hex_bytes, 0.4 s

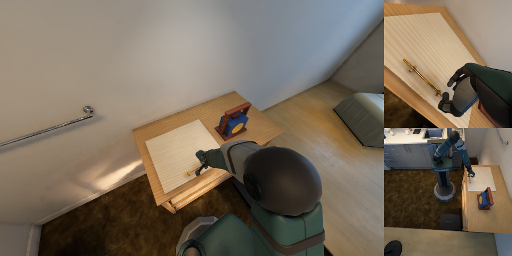R 66 741 305, 20 97 -11, -45 19 87, 9, tips 17 30 106, 18 64 108, 6 43 74. Base. Head 58 52. Camera 815, 0 79 61, 100 0 0

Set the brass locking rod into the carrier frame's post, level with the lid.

81A7FF8078097F87CEE72800800800800800800800800800800800800800800
